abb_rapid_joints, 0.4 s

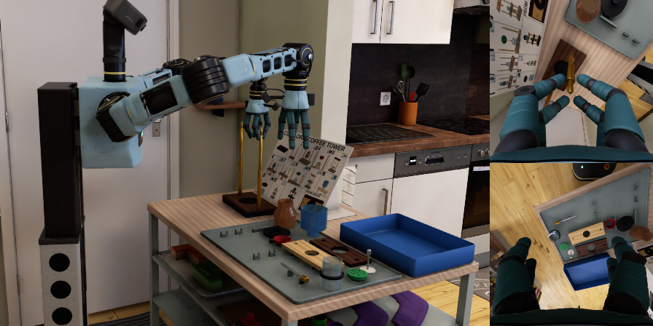R joints 122 40 -108 80 113 -98 -53, 524 -231 1214, 0 0 -100, 0 100 0, 112, tips 19 -66 131, 19 66 131, -19 66 131, -19 -66 131. L joints 110 52 -106 81 -79 92 -108, 537 321 1120, 0 0 -100, -71 -70 0, 15, tips 19 15 130, 19 -15 130, -19 -10 129, -19 11 129. Torso joints 782. Base. Camera 126 -1712 1509, 17 96 -23, 98 -17 3
T_ROB_R: MoveAbsJ [122.2,40.2,-108.1,79.8,113.0,-97.8,-52.7], vmax, fine, tool0;
T_ROB_R: g_MoveTo 111.7;
T_ROB_R: Set_thumb [18.6,-65.8,131.2];
T_ROB_R: Set_index [18.6,65.7,131.2];
T_ROB_R: Set_middle [-18.6,65.7,131.2];
T_ROB_R: Set_ring [-18.6,-65.7,131.2];
T_ROB_L: MoveAbsJ [109.7,52.2,-105.7,81.2,-78.6,91.7,-107.9], vmax, fine, tool0;
T_ROB_L: g_MoveTo 14.5;
T_ROB_L: Set_thumb [19.0,15.2,130.0];
T_ROB_L: Set_index [18.6,-15.5,130.2];
T_ROB_L: Set_middle [-18.6,-10.3,128.6];
T_ROB_L: Set_ring [-18.6,11.0,128.5];
Set_torso [781.9];
Set_base [0.0,0.0,0.0];

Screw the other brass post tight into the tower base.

T_ROB_R: MoveAbsJ [122.1,40.2,-108.1,79.8,113.0,-97.7,-52.7], vmax, fine, tool0;
T_ROB_L: MoveAbsJ [112.0,50.8,-108.7,83.9,-76.9,90.2,-40.0], vmax, fine, tool0;
T_ROB_L: g_MoveTo 18.0;
T_ROB_L: Set_thumb [19.0,17.0,130.8];
T_ROB_L: Set_index [18.6,-16.9,131.0];
T_ROB_L: Set_middle [-18.6,-16.6,131.3];
T_ROB_L: Set_ring [-18.6,17.0,131.2];
